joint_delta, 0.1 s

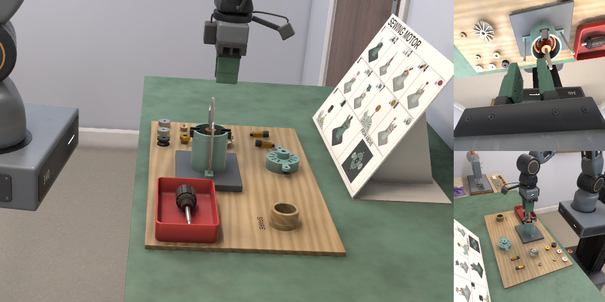R joints -18 17 105 0 59 11, 466 131 999, -2 -1 -100, 13 -99 0, 24. Torso joints 482. Base. Camera 505 -1205 1409, -2 92 -39, 99 5 8

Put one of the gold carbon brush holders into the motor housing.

R457585414504515541500 B500500500
